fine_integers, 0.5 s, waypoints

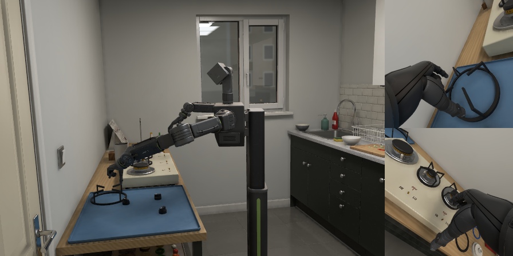R 421 -392 259, -1 -1 -100, 97 25 -1, 81, tips 13 -11 103, 18 89 104, 3 90 105, -10 91 102, -23 86 87. L 641 317 123, 21 -12 -97, -84 48 -24, 50, tips 13 4 105, 13 -82 105, 5 -36 62, -8 -33 55, -18 -33 50. Base. Camera 56 1916 609, 11 -98 -14, -99 -10 -3
42088,-39216,25946,-19180,-24847,149,8060,1292,-1100,10310,1760,8923,10380,334,9033,10471,-1009,9063,10198,-2321,8638,8655,64117,31732,12312,-15087,25978,-3210,5011,1280,353,10463,1251,-8215,10510,549,-3621,6191,-799,-3331,5514,-1828,-3317,4969,0,0,0

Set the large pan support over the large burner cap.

42279,-39931,25607,-19204,-24788,87,8060,1295,-1096,10314,1755,8927,10377,342,8957,10564,-1004,9060,10201,-2384,8878,8493,64294,31066,12405,-15183,25991,-3149,5045,1278,385,10419,1252,-8233,10506,550,-3643,6132,-801,-3323,5514,-1819,-3317,4976,0,-40,26
